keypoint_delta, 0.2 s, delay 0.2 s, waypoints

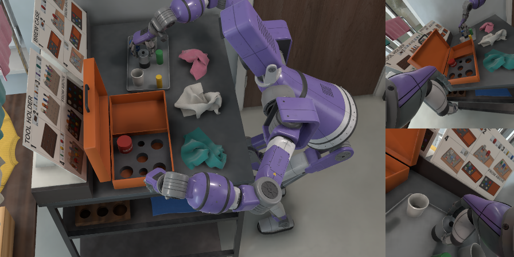R -233 1655 1580, 0 100 0, -100 0 5, 41, tips 15 19 124, 24 74 125, 6 75 125, -10 41 59. L -120 1525 851, 0 100 0, 60 0 -80, 32, tips 15 -23 124, 21 -70 126, 4 -70 125, -12 -70 122. Base. Camera 2507, -1 81 58, 100 2 0

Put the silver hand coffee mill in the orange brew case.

R500500500486499502516499499t501517496i499490498m501490497r500501499 L501500500497501503502500496t500501500m500500500r500499500 B500500500
